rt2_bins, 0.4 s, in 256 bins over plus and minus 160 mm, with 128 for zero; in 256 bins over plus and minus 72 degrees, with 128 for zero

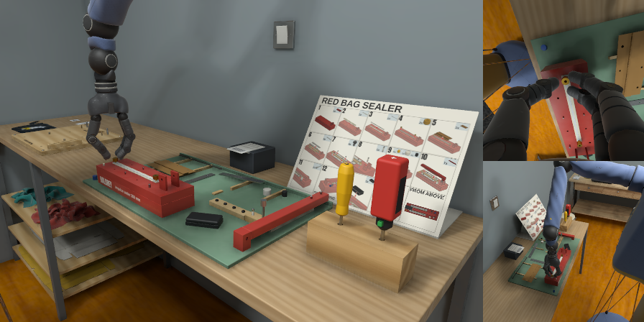R 531 156 106, -1 0 -100, 100 -8 -1, 14, tips 0 -19 177, 15 17 178, -15 18 178. Camera 261 -917 406, 54 79 -30, 82 -57 0

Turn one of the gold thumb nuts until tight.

0 128 128 122 128 128 128 251 128 133 128 128 123 128 128 122 128
